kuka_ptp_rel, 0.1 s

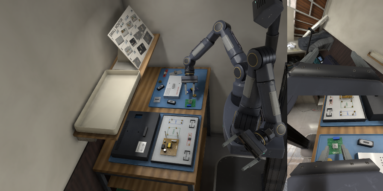R joints 54 49 32 97 -5 54 60, 414 -256 70, -6 71 -70, 100 9 0, 40. L joints 77 -31 -49 149 86 74 56, 115 467 372, 73 68 -7, 66 -67 35, 110. Torso joints 578. Base. Camera 140 1203 1370, 30 -70 -65, -95 -25 -17

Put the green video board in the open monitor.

R: PTP_REL {A1 -0.66, A2 1.14, A3 -0.49, A4 0.47, A5 -0.24, A6 -1.71, A7 0.12}
